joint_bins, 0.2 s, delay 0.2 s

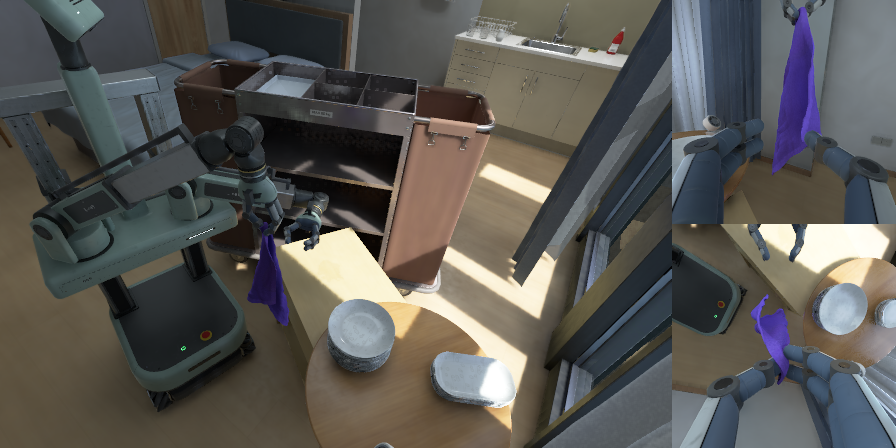R joints -36 120 269 0 -114 2, 550 199 1036, 9 6 -99, 82 57 10, 0, tips 0 -6 143, 12 8 144, -12 7 143. L joints 54 78 62 88 -109 -12, 467 352 839, 57 -82 4, -82 -57 0, 44, tips 0 31 146, 12 -30 147, -12 -30 147. Torso joints 422. Camera 1126 -104 1594, -56 52 -64, 65 76 6

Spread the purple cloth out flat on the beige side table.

128 128 128 128 128 128 0 128 128 128 128 128 128 128 128 128 128 128 128 128 128 128 89 128 128 128 128 128 128 128 128 128 128
